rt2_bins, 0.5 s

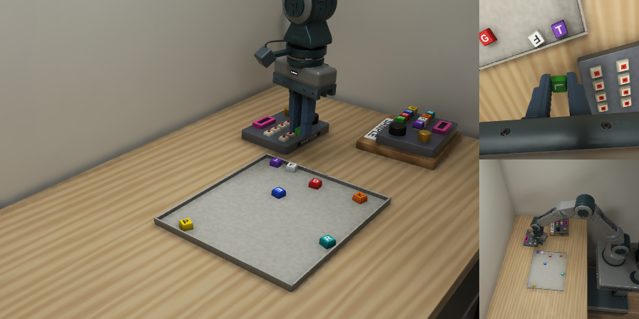R 592 -65 887, -1 1 -100, 97 -24 -1, 17. Base. Camera 81 780 1318, 54 -71 -45, -79 -62 2

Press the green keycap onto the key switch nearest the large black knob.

0 160 72 122 129 127 162 229 128 128 128
